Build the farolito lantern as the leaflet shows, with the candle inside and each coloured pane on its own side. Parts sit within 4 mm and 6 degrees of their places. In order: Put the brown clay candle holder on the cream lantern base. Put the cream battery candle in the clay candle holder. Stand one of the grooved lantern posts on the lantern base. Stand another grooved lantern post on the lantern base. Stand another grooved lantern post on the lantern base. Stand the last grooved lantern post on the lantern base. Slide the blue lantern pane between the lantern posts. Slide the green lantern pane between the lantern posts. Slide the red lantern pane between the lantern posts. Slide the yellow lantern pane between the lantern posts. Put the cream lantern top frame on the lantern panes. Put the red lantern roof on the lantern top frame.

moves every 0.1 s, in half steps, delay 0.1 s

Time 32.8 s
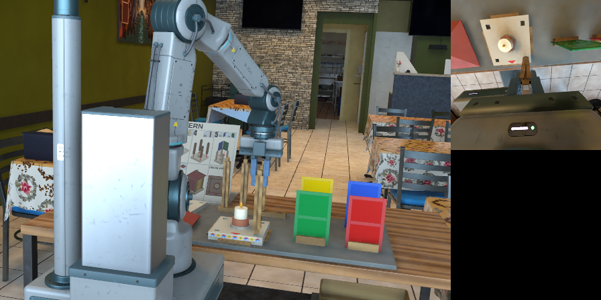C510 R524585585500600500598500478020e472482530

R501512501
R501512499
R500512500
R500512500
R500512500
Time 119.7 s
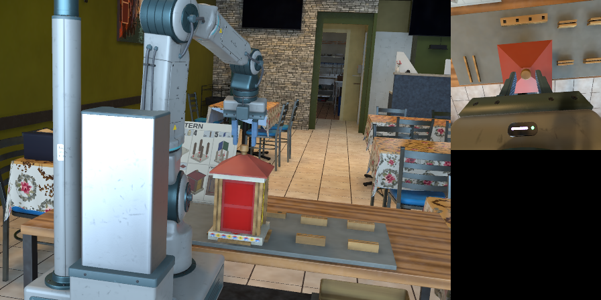C510 R513558602505597523598500479040e469483513

R490448449
R490464455
R495476468
R498488482
R498494493
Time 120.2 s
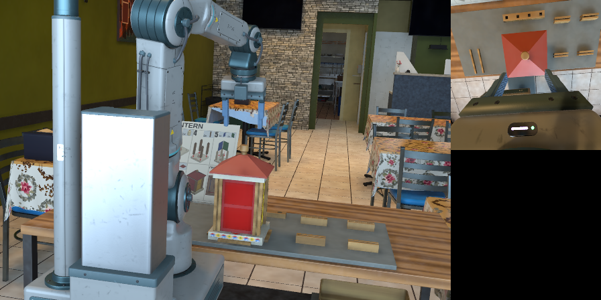C510 R511546591505597523598500479080e467485500

hold
hold
R501500499
hold
R500500500
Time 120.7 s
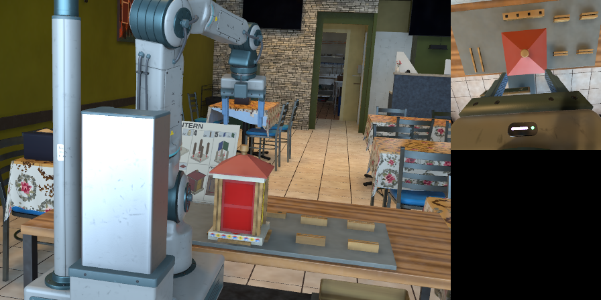C510 R511545590505597523598500479080e466485500

hold
hold
hold
hold
hold
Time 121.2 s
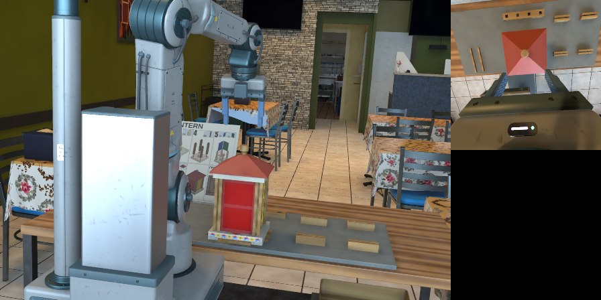C510 R511545590505597523598500479080e466485500

hold
hold
hold
hold
hold
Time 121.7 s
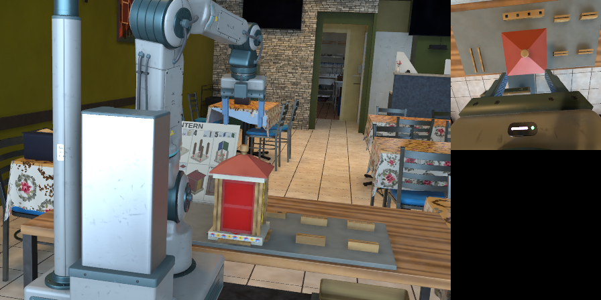C510 R511545590505597523598500479080e466485500

done
